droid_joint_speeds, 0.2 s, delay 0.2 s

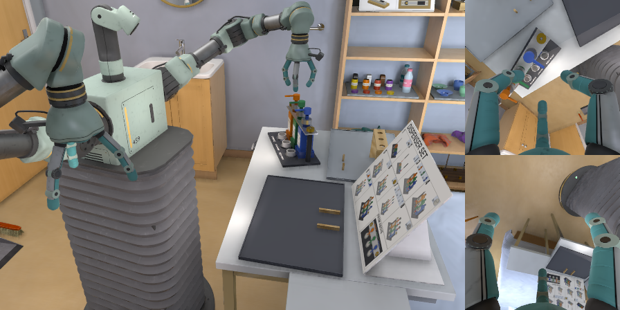R joints 169 73 -126 113 -130 165 57, 278 -418 1175, 0 0 -100, 0 100 0, 142, tips 0 -82 147, 71 41 147, -71 41 147. L joints 134 61 -117 82 -119 130 -114, 464 466 1108, 1 0 -100, 9 -100 1, 68, tips 0 42 147, 36 -21 147, -36 -21 147. Torso joints 316. Base. Camera 764 -868 1537, -35 81 -47, 93 38 -2

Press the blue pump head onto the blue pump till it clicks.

[0.00, 0.00, 0.00, 0.00, 0.00, 0.00, 0.00, 0.00, 0.000, 0.000, 0.000, 0.000, 0.000, 0.000, 0.000, 0.000, 0.000, 0.02, 0.02, 0.00, 0.05, -0.01, 0.02, 0.02, 0.51, 0.000, 0.000, 0.000, 0.000, 0.000, 0.000, 0.000, 0.000, 0.000, 0.000, 0.000, 0.000, 0.00]
